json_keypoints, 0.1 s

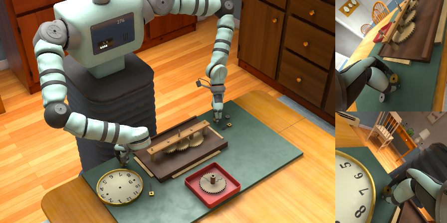R 351 -158 32, 0 0 -100, -99 -17 0, 11, tips 13 23 104, 13 56 105, 5 37 60. L 375 293 31, 0 0 -100, -87 50 0, 12, tips 13 -22 104, 13 -57 105, 5 -36 62. Base. Camera 1453 -682 1264, -64 43 -63, 58 81 -3
{"right": {"points": [350.8, -157.6, 152.1, 366.0, -155.1, 32.1, 335.6, -160.4, 32.1], "thumb": [13.1, 23.0, 104.2], "index": [12.8, 56.3, 105.1], "middle": [4.9, 36.5, 60.3]}, "left": {"points": [374.7, 293.4, 150.6, 361.1, 301.0, 30.6, 388.8, 285.1, 30.7], "thumb": [13.0, -22.3, 104.1], "index": [12.7, -57.4, 105.1], "middle": [4.8, -36.4, 62.2]}, "base": [0.0, 0.0, 0.000]}

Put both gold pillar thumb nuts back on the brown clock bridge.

{"right": {"points": [350.9, -157.4, 152.1, 360.7, -155.8, 32.1, 341.0, -159.3, 32.2], "thumb": [13.9, 33.8, 101.6], "index": [14.9, 45.4, 102.5], "middle": [4.9, 36.5, 57.4]}, "left": {"points": [374.8, 293.4, 150.5, 366.4, 298.1, 30.5, 383.7, 288.1, 30.5], "thumb": [14.0, -32.4, 101.4], "index": [14.6, -45.8, 102.3], "middle": [5.3, -36.4, 59.7]}, "base": [0.1, 0.0, 0.000]}
